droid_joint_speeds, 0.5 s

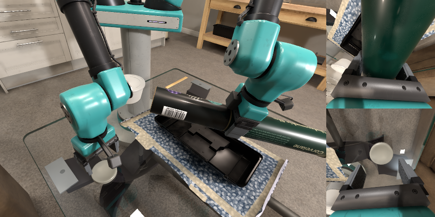R joints -13 89 68 -37 33 -9, 704 4 83, 0 1 -100, 82 -57 0, 83. L joints 15 63 85 -20 40 88, 636 370 193, -16 -16 -97, 98 -11 -14, 72. Camera 975 165 502, -77 2 -63, -3 100 7

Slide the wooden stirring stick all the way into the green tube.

[-0.04, -0.36, 1.00, -0.98, -0.40, 0.63, 0.52, 0.00, 0.00, 0.00, 0.00, 0.00, 0.00, 0.33]
